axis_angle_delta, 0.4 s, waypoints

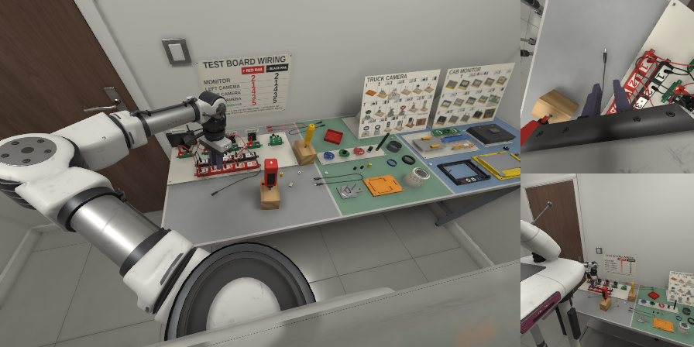R 703 59 150, -11 14 -98, 76 65 1, 22. Base. Head -11 52. Camera 243 -15 654, 60 -12 -79, -20 -98 0

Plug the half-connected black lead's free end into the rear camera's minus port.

position: -1.7 1.0 -4.6; rotation: 0.71 0.50 -0.50 25.1
head: 0.1 0.0
